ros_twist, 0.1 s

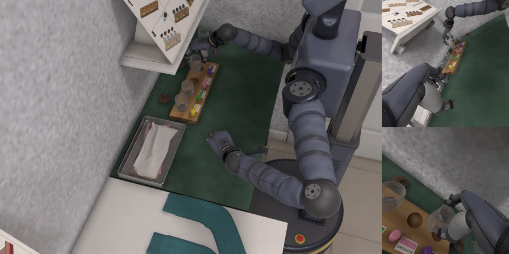R 558 -182 107, 17 0 -98, 98 6 17, 45, tips 15 15 124, 24 76 125, 6 75 125, -10 43 56, -22 41 51. L 299 269 157, 21 -27 -94, -57 74 -35, 40, tips 15 -19 124, 21 -74 125, 4 -74 126, -13 -75 122, -28 -77 110. Base. Camera 67 1087 1372, 24 -57 -79, -94 -33 -5

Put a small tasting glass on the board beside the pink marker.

right_twist: {linear: {x: -0.011, y: 0.106, z: -0.006}, angular: {x: 0.00, y: 0.00, z: 0.19}}
right_gripper: {position: 0.031}
right_thumb: {thumb_x: 0.000, thumb_y: 0.000, thumb_z: 0.000}
right_index: {index_x: 0.000, index_y: 0.000, index_z: 0.000}
right_middle: {middle_x: 0.000, middle_y: 0.000, middle_z: 0.000}
right_ring: {ring_x: 0.000, ring_y: 0.000, ring_z: 0.000}
right_little: {little_x: 0.000, little_y: 0.000, little_z: 0.000}
left_twist: {linear: {x: 0.000, y: 0.000, z: 0.000}, angular: {x: 0.00, y: 0.00, z: 0.00}}
left_gripper: {position: 0.040}
left_thumb: {thumb_x: 0.000, thumb_y: 0.000, thumb_z: 0.000}
left_index: {index_x: 0.000, index_y: 0.000, index_z: 0.000}
left_middle: {middle_x: 0.000, middle_y: 0.000, middle_z: 0.000}
left_ring: {ring_x: 0.000, ring_y: 0.000, ring_z: 0.000}
left_little: {little_x: 0.000, little_y: 0.000, little_z: 0.000}
cmd_vel: {linear: {x: 0.000, y: 0.000}, angular: {z: 0.00}}
